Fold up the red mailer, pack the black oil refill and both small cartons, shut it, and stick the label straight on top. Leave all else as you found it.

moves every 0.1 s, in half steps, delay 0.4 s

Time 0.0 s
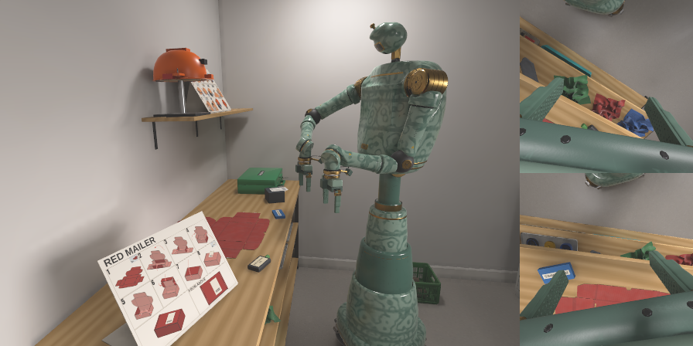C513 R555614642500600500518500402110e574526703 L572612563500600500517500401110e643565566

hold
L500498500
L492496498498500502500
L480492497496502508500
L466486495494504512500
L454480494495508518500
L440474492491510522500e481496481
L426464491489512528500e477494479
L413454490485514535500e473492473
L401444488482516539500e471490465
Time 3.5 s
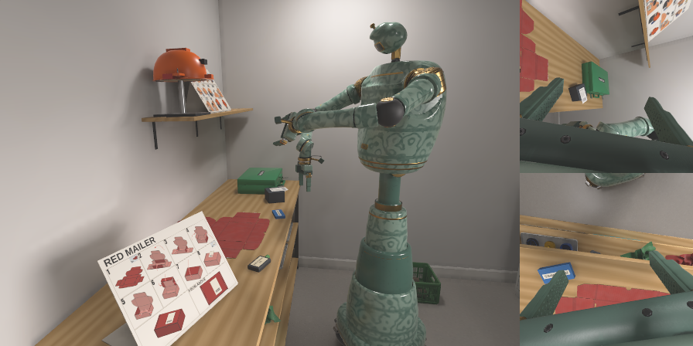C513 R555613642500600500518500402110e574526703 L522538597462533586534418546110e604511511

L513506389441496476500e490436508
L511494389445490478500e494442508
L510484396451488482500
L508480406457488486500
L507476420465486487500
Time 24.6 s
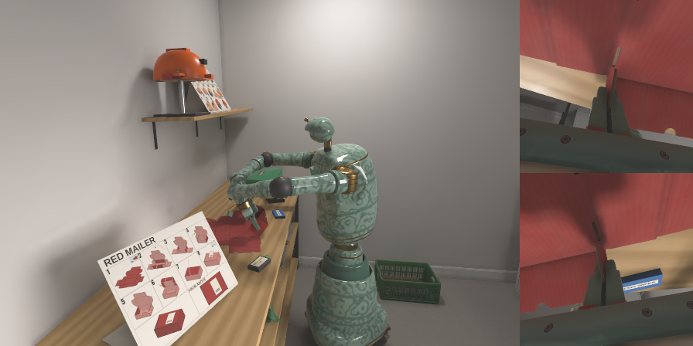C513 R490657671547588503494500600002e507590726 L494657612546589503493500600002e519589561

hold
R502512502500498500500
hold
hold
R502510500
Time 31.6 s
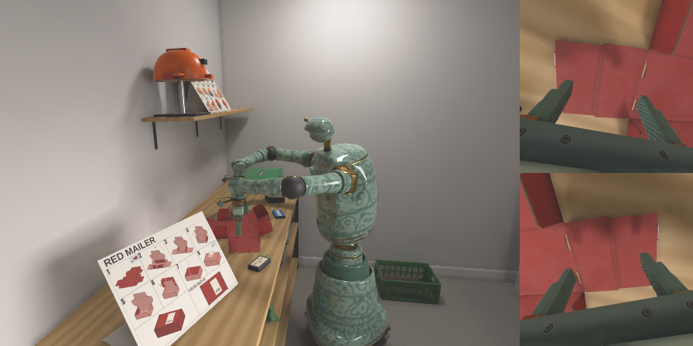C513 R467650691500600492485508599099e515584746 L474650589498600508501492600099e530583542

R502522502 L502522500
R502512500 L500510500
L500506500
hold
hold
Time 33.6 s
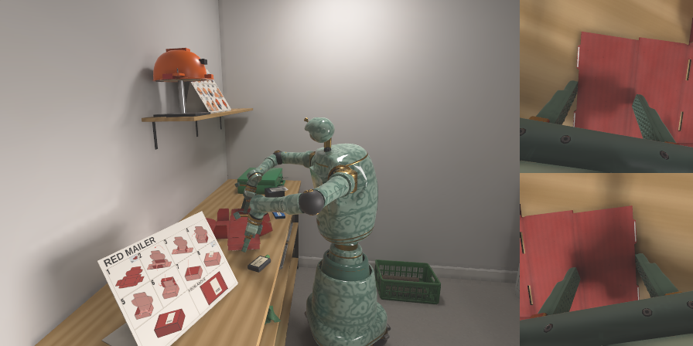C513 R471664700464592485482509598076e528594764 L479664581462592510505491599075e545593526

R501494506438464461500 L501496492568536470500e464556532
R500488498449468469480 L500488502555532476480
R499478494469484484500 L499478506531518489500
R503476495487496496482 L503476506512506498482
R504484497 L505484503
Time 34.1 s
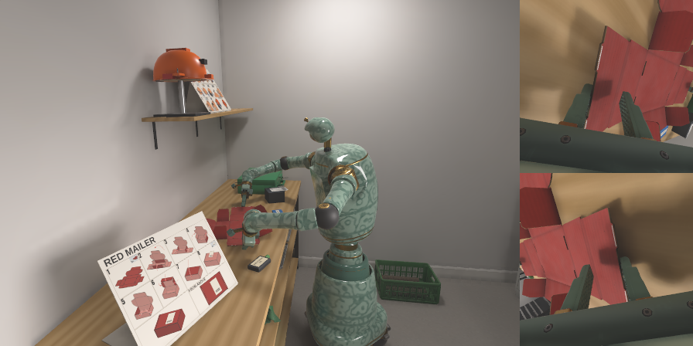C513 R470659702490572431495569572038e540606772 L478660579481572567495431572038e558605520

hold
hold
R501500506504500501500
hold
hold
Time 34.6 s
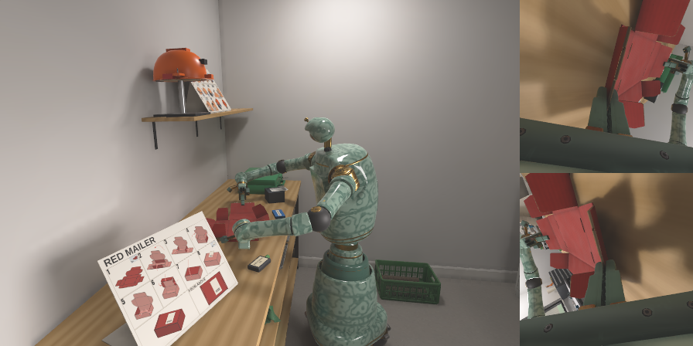C513 R470655700506556417496583556002e535611767 L478656581494556582497417556002e551609525

hold
R499480494506500501500 L499478506494500501500
R501458482510500501500 L499456520490500499500
R504444469518500501500 L499444533482500499500
R506446459531500502500 L500446542469500498500
R507446440555498504500 L499446561445500496500
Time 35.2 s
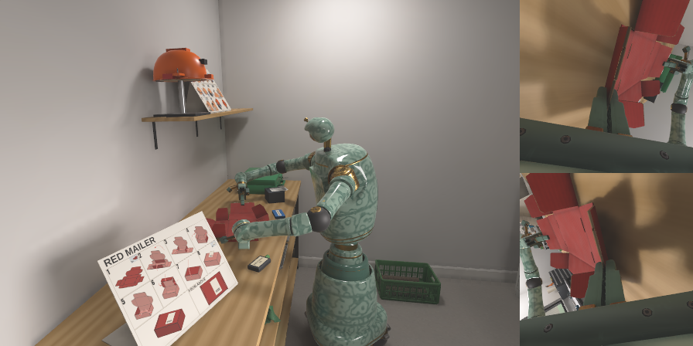C513 R470655700506556417496583556002e535611767 L478656580494556583496417556002e551609525

R507446424578498505500 L497446577424500493500
R506456406590498507500 L496456594408500493500
R506474414582496508500 L494474584419500496500
R501506482514496502500 L498504514488502500500
R497528551445496498500 L504524443555502504500
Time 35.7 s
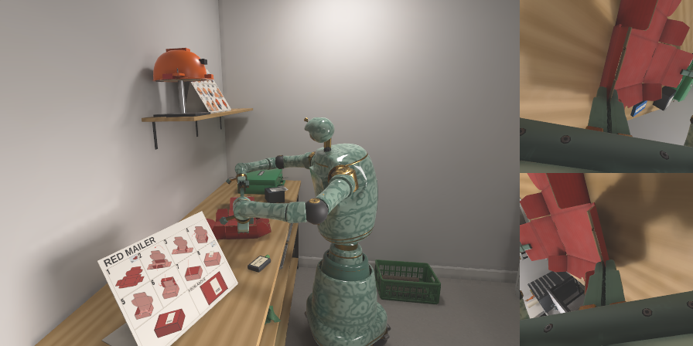C513 R470643692505575434496566575002e530601765 L477643589496575566495434575002e547599525

R499526561441498499500 L506524434559498503500
R498510531474500500500 L502520469
R499502504
hold
hold
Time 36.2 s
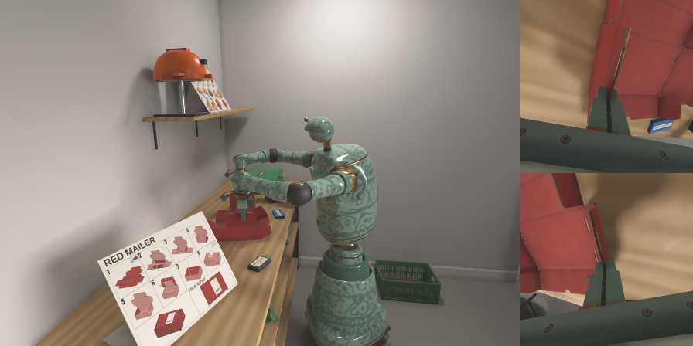C513 R471639683504591459494541591002e521592756 L477638597497590543495457590002e538590533

R500500498500498502540 L500508502500500500540
R500500498500498502540 L500508502500500500540
R500500500500498502540 L500502502500498502540
R502498500500500502540 L502498502500498502540
R502498500500500500540 L502498500500500500537
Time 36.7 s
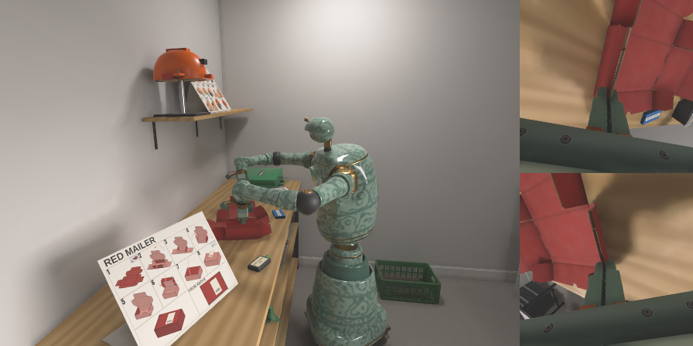C513 R471640687504586449495552586002e525595761 L477639593497586551494448586002e542594529

R500500500500500500520
hold
hold
R503490504500500500495 L502492498498500500496
R500452516506500501500 L502456486494500501500
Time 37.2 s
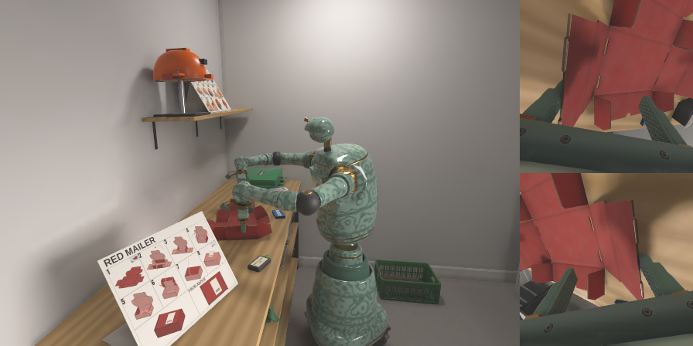C513 R471640687504586449494551586084e525595761 L477640594496586552494448585094e542594529

R503416520514504500489 L503420479488496500479
R518418487524520496500 L498420510477484493500
R536446444531538489496 L490444554469468484483
R548480414526552484500 L479474590472450478500
R554498401518564483500 L475498603480438477489
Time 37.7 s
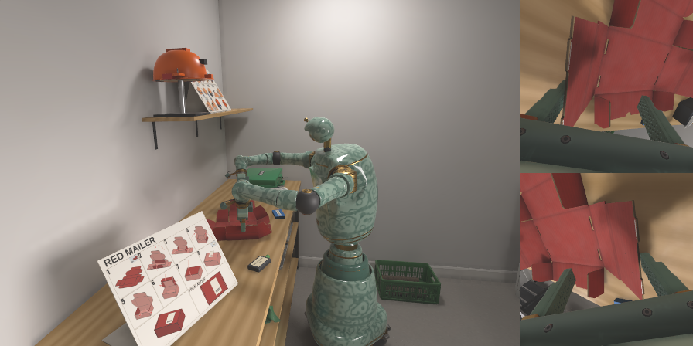C513 R470637688504587450494550586089e525593761 L477637593497586550494450586090e542592529

R560508398514568484500 L478514596489434477500
R562512398510572482506 L480522582493432479500
R557528409503572481500 L484536553495432481500
R553544419497574482513 L486550530499430480500
R550552426495576482500 L488558514501428482500
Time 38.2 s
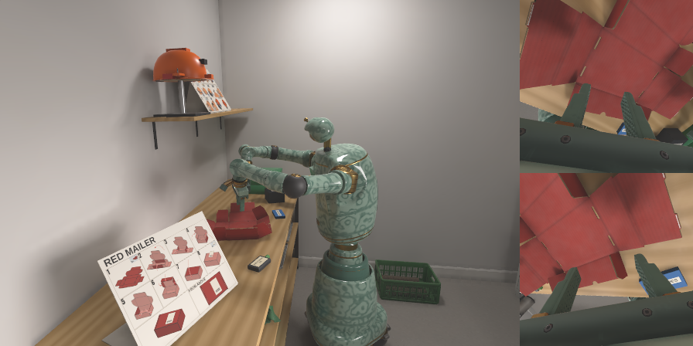C513 R481625672498595470537528589074e516583748 L472626609497596528454474585042e526581548

R548556426493576483510 L489562510502428484497
R546562429493574483500e484550444 L493572507502432484500
R543570435494568485500 L493584507502434484500
R530590455496548488500 L495598505502446488500
R515602478497524494500 L497602505503462492500
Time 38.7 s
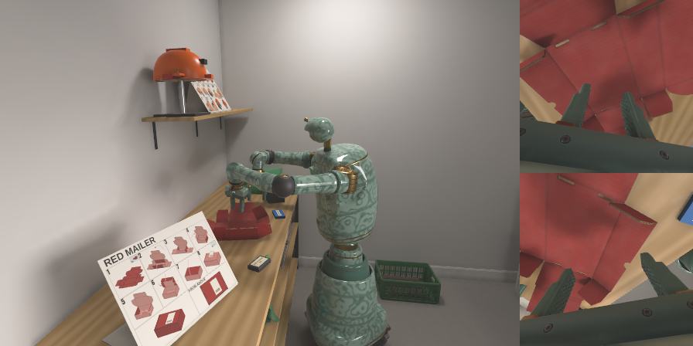C513 R494634651495597475584518552089e510589735 L469636620499597524412487546042e521586556

R503582493 L500582502501480496500
R498550500498502500500 L502554502
R496524501 L502528500
R496512501 L502516500
hold
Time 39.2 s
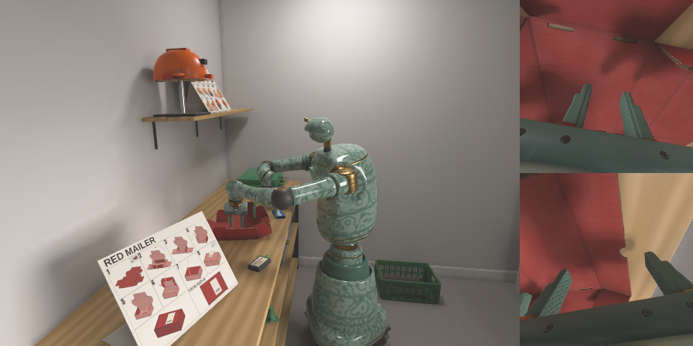C513 R502655637493596474599508506099e508605724 L467659621498597524400499496039e521601559

L500510500
hold
hold
R478498489500502500500
R460494478 L500512500
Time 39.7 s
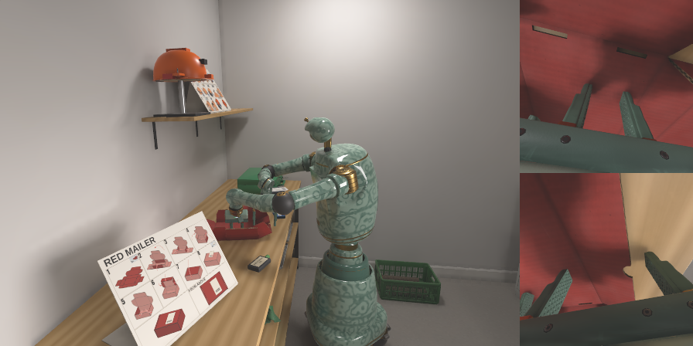C513 R502662637493596473600508505099e509610724 L467666621498597524400500493039e521605559

R461480480500502500500
R471468492
R469464498
R465468499
R461472498500500500500
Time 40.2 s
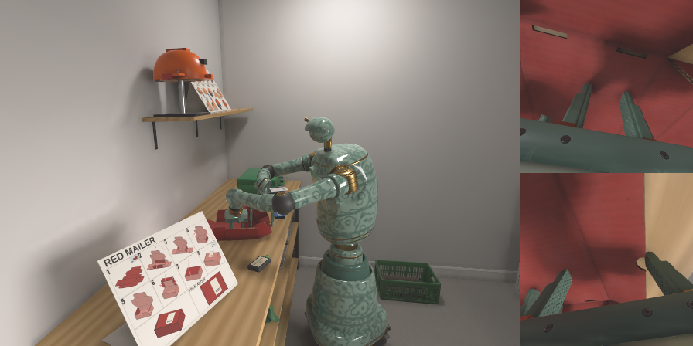C513 R497661634493596474600508504100e509609721 L467666621498597524400500493039e521605560

R459478498502500498500
R455484497501500496500
R455492497499500494500
R463514497499500492500
R475538498501498492500
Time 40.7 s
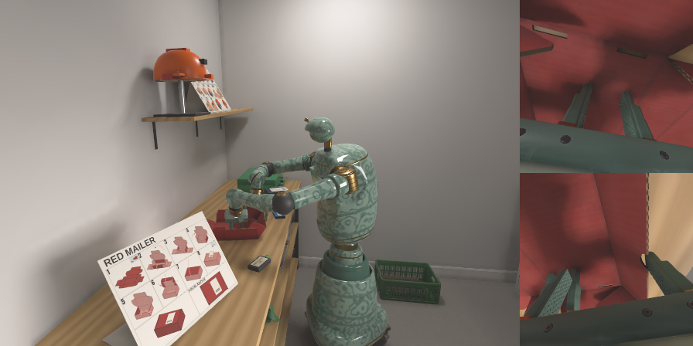C513 R489653634495596474600507504100e507604719 L467666621498597524400500493039e521605560

R484556498501498494500
R488564500499498496500
R494556501499500496500
R496546503501500496500
R494538503
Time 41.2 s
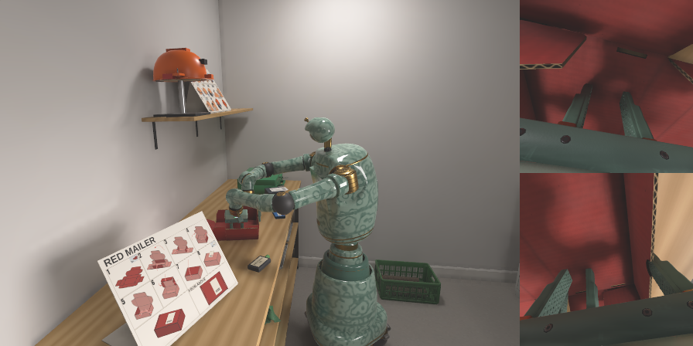C513 R481656633503597475600499506099e507604714 L467666621498597524400500493039e521605560

R493526505498498502500
hold
hold
L495472481498502500504
L489432465494502501532
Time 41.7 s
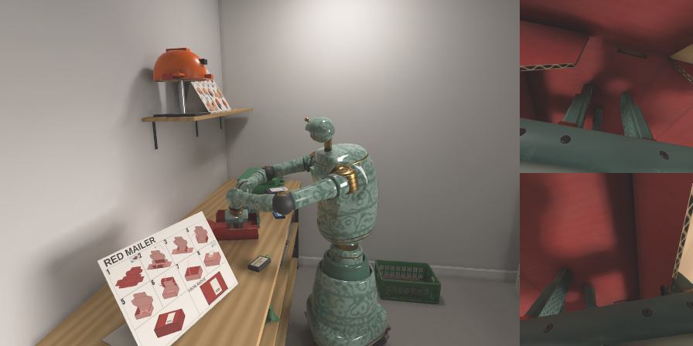C513 R481665632507597475600494506099e508609711 L467666621498597525400500493039e521605560

R497518505500498498503 L472408458488502502500
L457416458478502503525
L441432454472500504500
L432454451472500504500
L437502455479500505500
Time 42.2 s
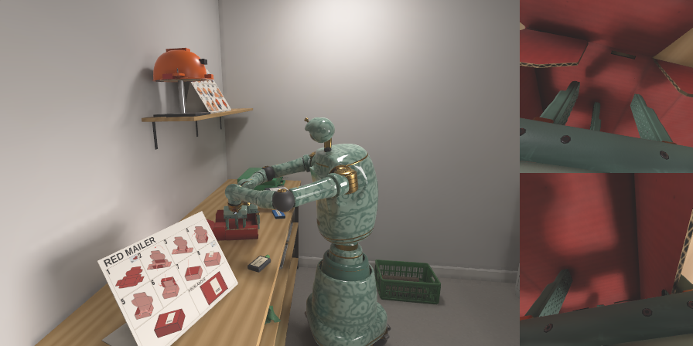C513 R480665632505597475600497507098e508609712 L465655616497598521400499494071e521598558

L446548462485500506497
L466568477
L487560492
L496536499
hold
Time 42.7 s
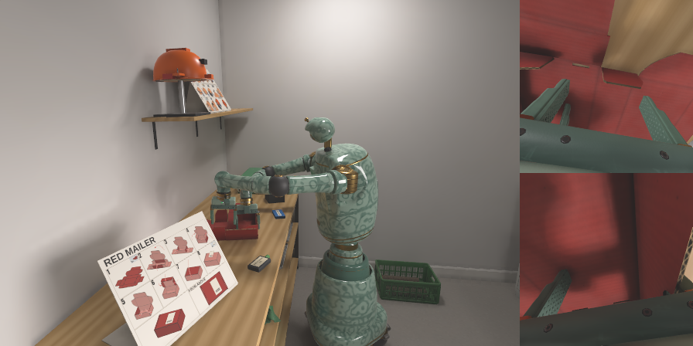C513 R480665632504597474600498507101e508609712 L451648605494600502400494494095e517588567

L498502500
hold
hold
hold
hold
hold
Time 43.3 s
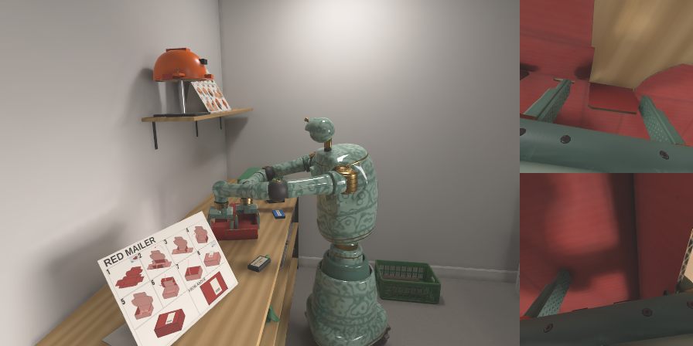C513 R480665632504597474600498507101e508609712 L448657603492600500400492495092e516594571

L496504499
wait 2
L498502500
hold
L498502500500500500496
L498502500500498500500
L500500502500496498500
L508490503
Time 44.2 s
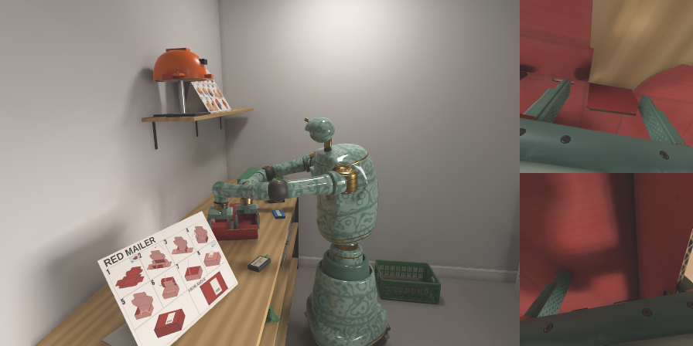C513 R480665632504597474600498507101e508609712 L448658603492600500400492495092e516595571

L519478503500500500494
L527472502500500498500
L533472501499500496493
L537476503501500494500
L539484502501500494494
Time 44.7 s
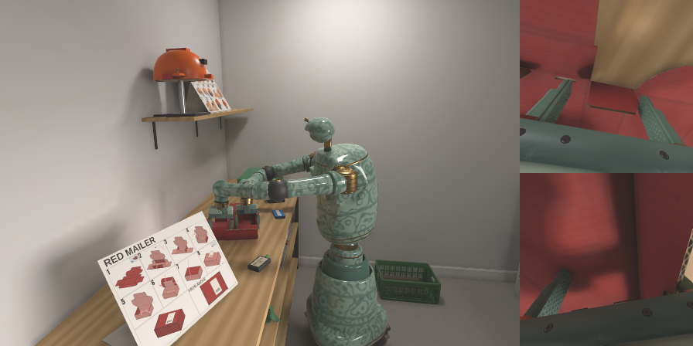C513 R480665632504597474600498507101e508609712 L449656603492600499401492493083e516594571

L539490502
L539496504501500492497
L541502502501500490500
L541506502501500490500
L541512502501500490500
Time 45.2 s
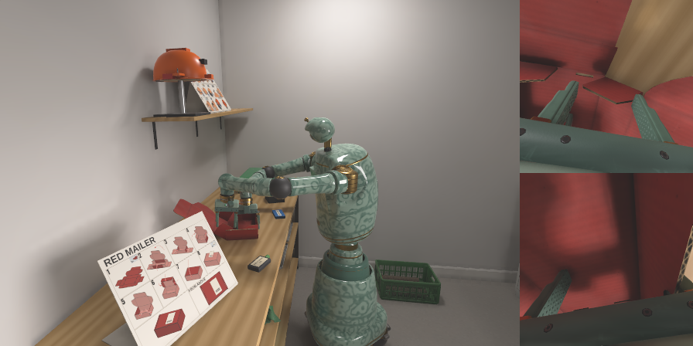C513 R480665632504597474600498507101e508609712 L456648604492600499401492493073e519589563

L541518502501500490500
L539524502
L535530501
L523530503e501506496
L511526504501500492493
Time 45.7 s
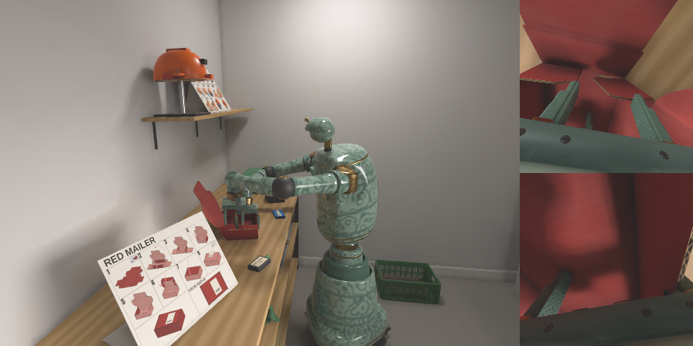C513 R480665632504597474600498507101e508609712 L466647605496600500400496493070e521588557

hold
hold
L500520500
hold
hold
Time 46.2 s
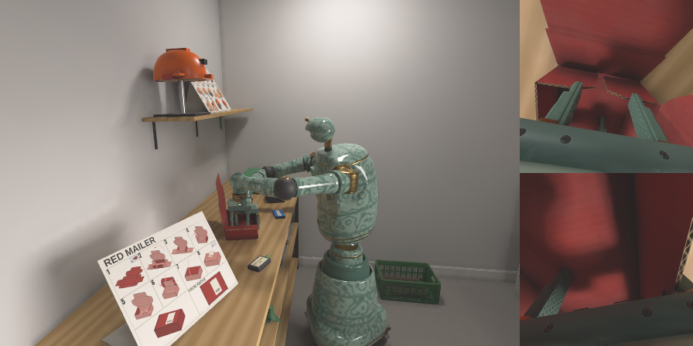C513 R480665632504597474600498507101e508609712 L472649606498600500400498492062e523588553

hold
R499468510500500502503
R497420521499498508500
R496386529499498508497
R500388538501496504486
R493412562499482508500
R485440587496466517486
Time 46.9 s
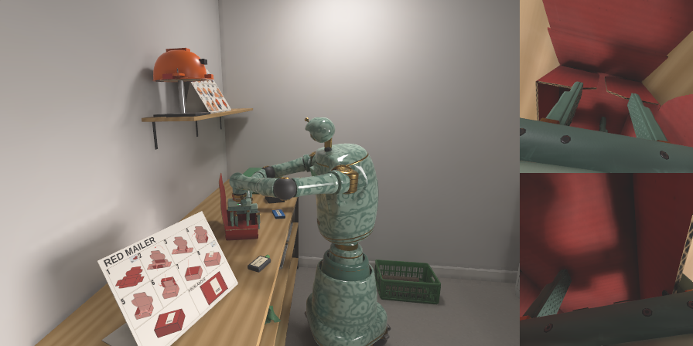C513 R480663633503597475600499507104e508608713 L472649606499600500400499492062e522588554

R479466606495454523500
R476484613494446527487
R475492615494444529500
R475494615494444527487
R475494615496444527500
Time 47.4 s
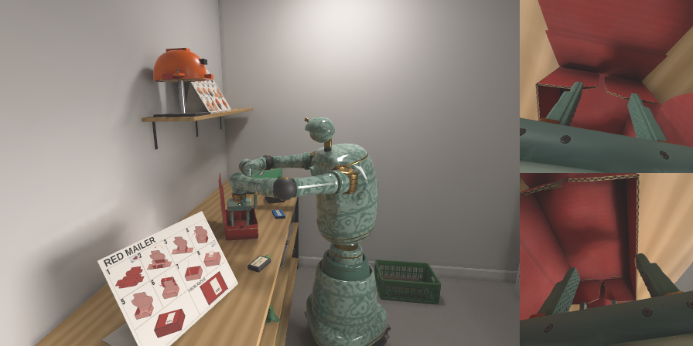C513 R478639647495596472598510520076e508594728 L472649606499600500400499493062e522588554

R476496613494444529490 L500520498500500498500
R476508611491444532500
R475522607485446535494
R477536602479446535500
R479550594475448536496
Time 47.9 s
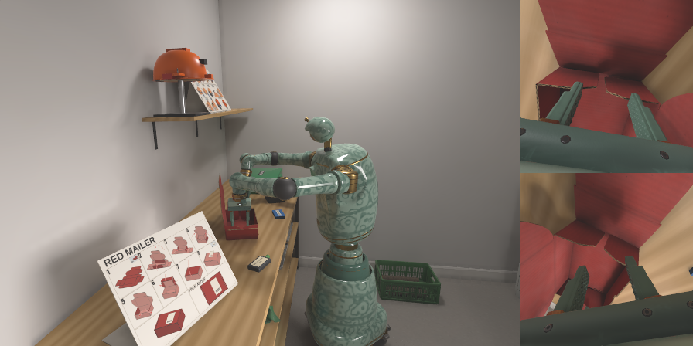C513 R472636677488592462571535561050e521594755 L472649606499600500400499493062e522588554

R481570574471454535500
R483582549468462531500
R487578520475474522500
R492562499482486513500
R495534493491494505500
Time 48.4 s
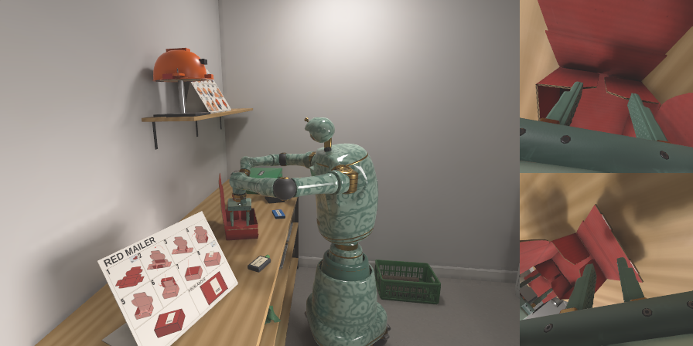C513 R467642704484579441521561577030e538600772 L472649606499600500400499493062e522588554

R497514496
hold
hold
hold
hold
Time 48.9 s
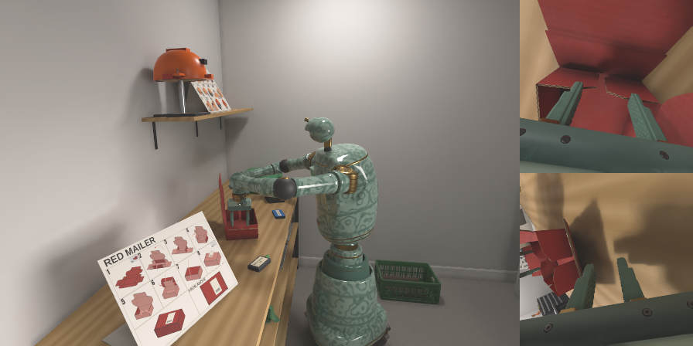C513 R464659710486563424495577564030e540611771 L472649606499600500400499493062e522588554

R498500498
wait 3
R492504473496498501493
R486502449492496499506
R490472445490496499500
R499438450490498499521e490482498
R505426439492500499500
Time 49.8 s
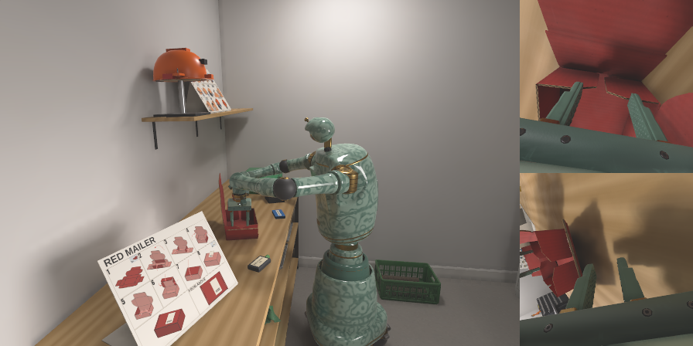C513 R464659710486563424495576564030e540611771 L472649606499600500400499493062e522588554

R506440420492500499507
R509480400494500499500
R511518393
R509526408
R506516432
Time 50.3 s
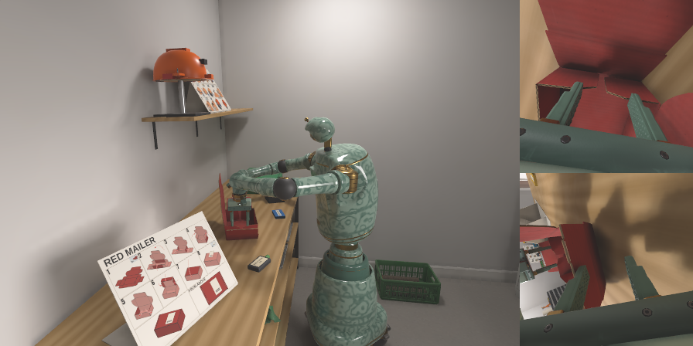C513 R463649696488557419494581558049e536610768 L472649606499600500400499493062e522587554

R503510455502500500500
R503508465506500501500
R502502471518500501500
R501496467535498503500
R503494455555498504500
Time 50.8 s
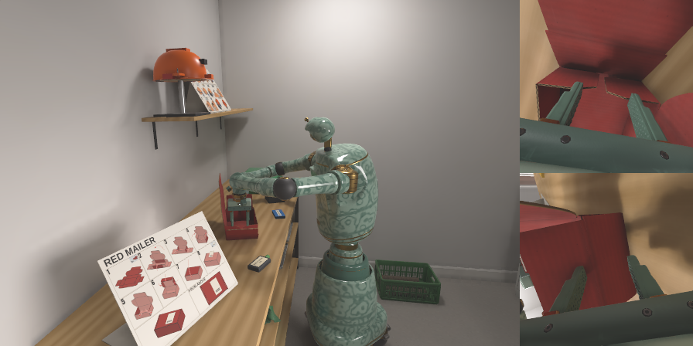C513 R465649673488555417494583556056e530613761 L472649606499600500400499493062e522587554

R505494449572500508497
R503504463576500509500
R500518484572500508490
R498528500566502506500
R497534505560502507484
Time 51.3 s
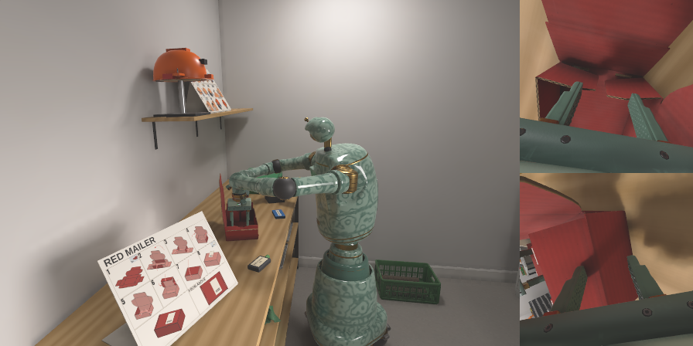C513 R466649665487572432492568573056e522606755 L472649606499600500400499493063e522587554

R495540509545500505500 L501518496
R496548511531500504492
R498552514518502501500
R498548516508502499495
R497542521
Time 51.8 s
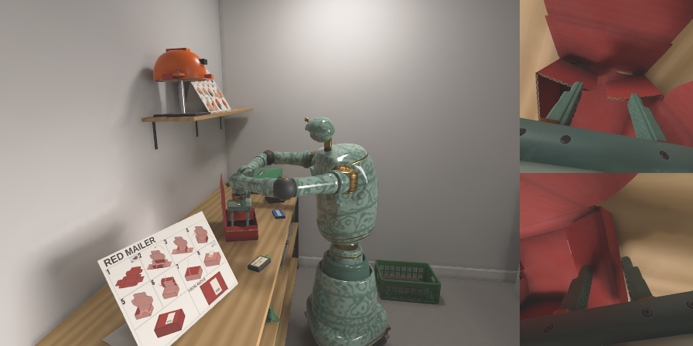C513 R467653660481597483489515598041e509588733 L472649606499600500400499493062e522588554

R496530525504500499493
R496526529
R500524524504500499490
R501524520504502499490
R499526518506502501490
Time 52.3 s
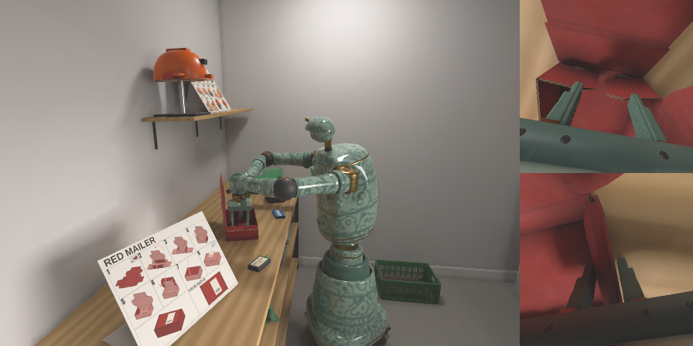C513 R467661661479598496489502599030e508590727 L472649606498600501400498493062e523588554

R496530517508500511490
R492536515505500521490
R488538514504500526491e501510506
R485536510502500526500
R486526504501500522500
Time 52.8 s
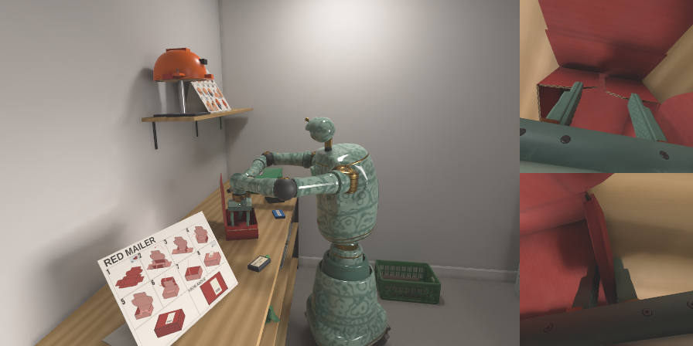C513 R466661664476597494490503599019e509590731 L472649606498600501400498493062e523588554

R488522504499500518503
hold
R493526505500500512500
hold
R493526505500500512496
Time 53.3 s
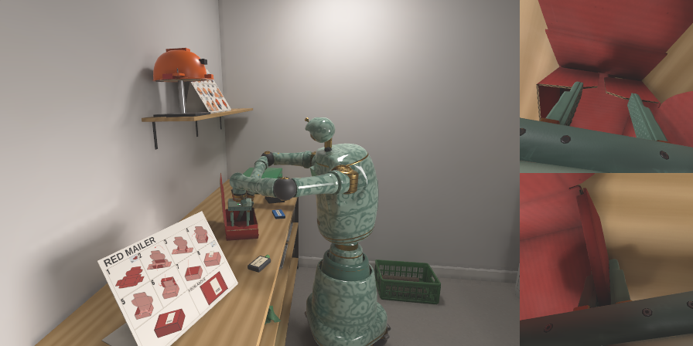C513 R465664665459591495489500599010e509590732 L472649606498600500400499493062e522588554

R493522505
R492516503
hold
R492516503500500512500
hold
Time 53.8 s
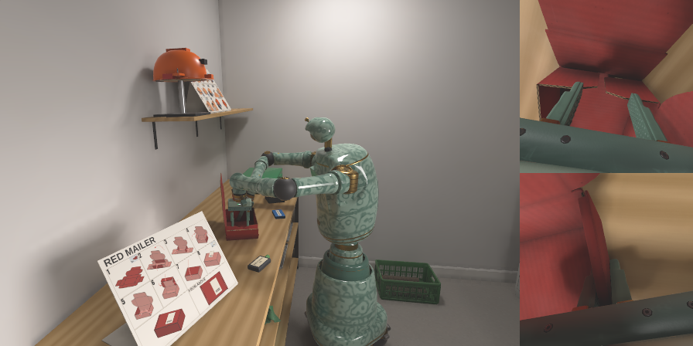C513 R465663665458591495489501599010e509590733 L472649606499600500400499493062e522588554

hold
L501470490503510504500
L503424479505526509493
L509410466515548522500
R492516503 L514436456521566529494
L514458445523576533500
L512466444523578535493
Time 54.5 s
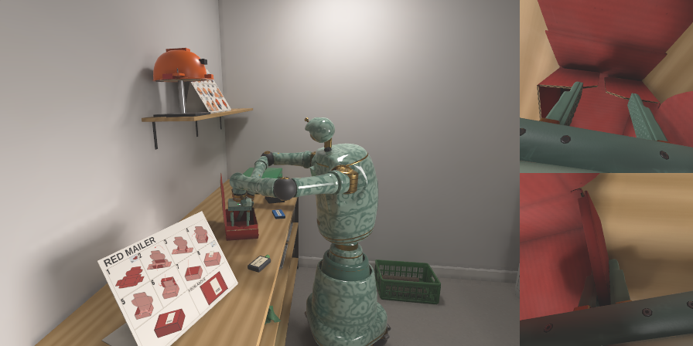C513 R465663665458591495489500599009e509590733 L473648605498600501400498495063e523587552

L513478435524578537500
L509492426524576539493
L505518410523570543500
L498542403523562545496
L494570416525552543500
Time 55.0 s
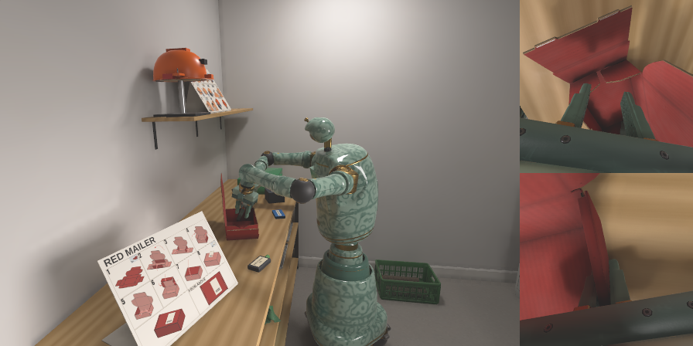C513 R465663665457590495489500599009e509590733 L476631594480595525417470547042e540585531

L491584437526544541500
L489582469522530529500
L491566495517516518500
L495538507
L499514504
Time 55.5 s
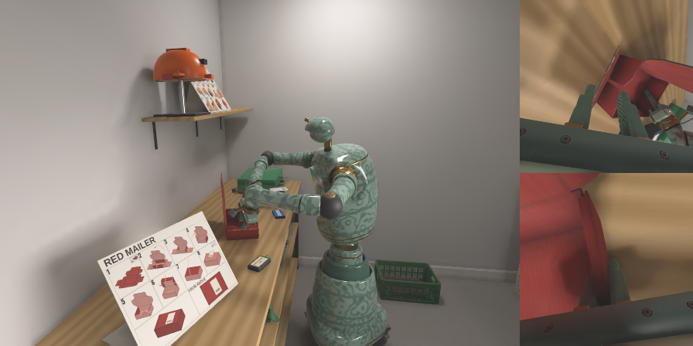C513 R465663665457590495489500599009e509590733 L477637572472576559473435571031e561596517

hold
L498502502500500500500
hold
hold
L499502520504498499500
